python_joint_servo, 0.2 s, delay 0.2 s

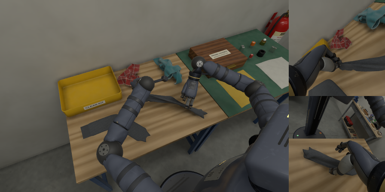R joints 57 49 -50 94 109 -101 -80, 451 -227 96, -1 2 -100, -56 83 2, 70, tips 15 4 124, 24 89 125, 6 89 125, -10 41 66, -21 39 59. L joints 79 13 -74 81 47 -77 52, 639 -26 139, 2 -1 -100, -97 23 -2, 0, tips 14 -39 125, 23 -49 125, 4 -42 122, -10 -43 56, -22 -42 51. Torso joints 652. Base. Camera 163 277 875, 49 -33 -81, -58 -82 -1
right.servo_j([0.990, 0.860, -0.870, 1.647, 1.894, -1.760, -1.405])
right.gripper.move(0.070)
right.move_thumb(0.015, 0.004, 0.124)
right.move_index(0.024, 0.089, 0.125)
right.move_middle(0.006, 0.089, 0.125)
right.move_ring(-0.010, 0.041, 0.066)
right.move_little(-0.021, 0.039, 0.059)
left.servo_j([1.373, 0.232, -1.283, 1.415, 0.826, -1.348, 0.901])
left.gripper.move(0.000)
left.move_thumb(0.014, -0.039, 0.125)
left.move_index(0.023, -0.049, 0.125)
left.move_middle(0.004, -0.042, 0.122)
left.move_ring(-0.010, -0.043, 0.056)
left.move_little(-0.022, -0.042, 0.051)
torso.move(0.652)
base.move(0.000, 0.000, 0.000)

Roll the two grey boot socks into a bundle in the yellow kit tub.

right.servo_j([0.980, 0.861, -0.873, 1.643, 1.886, -1.753, -1.416])
right.gripper.move(0.071)
right.move_thumb(0.016, 0.004, 0.124)
right.move_middle(0.006, 0.089, 0.126)
right.move_ring(-0.010, 0.041, 0.065)
left.servo_j([1.374, 0.233, -1.282, 1.415, 0.825, -1.348, 0.900])
left.move_thumb(0.017, -0.062, 0.116)
left.move_index(0.020, -0.038, 0.121)
left.move_middle(0.005, -0.037, 0.120)
left.move_ring(-0.011, -0.042, 0.056)
